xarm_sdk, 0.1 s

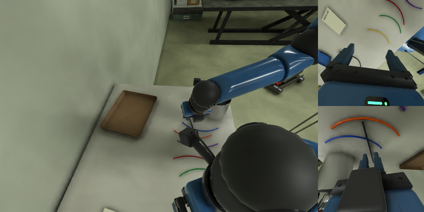R 530 -69 34, 11 -35 -93, 95 31 0, 20. L 506 266 192, 10 -3 -99, -87 -48 -8, 94. Camera 558 341 563, 16 -64 -75, -98 -18 -6
right.set_servo_cartesian([529.6, -68.8, 33.8, -179.9, 21.7, 108.3])
right.set_gripper_position(179)
left.set_servo_cartesian([505.6, 266.4, 192.2, -175.7, -4.4, -61.5])
left.set_gripper_position(850)

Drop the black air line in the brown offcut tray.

right.set_servo_cartesian([530.2, -72.6, 34.0, -179.8, 22.6, 108.3])
left.set_servo_cartesian([505.6, 266.3, 192.3, -175.7, -4.4, -61.5])
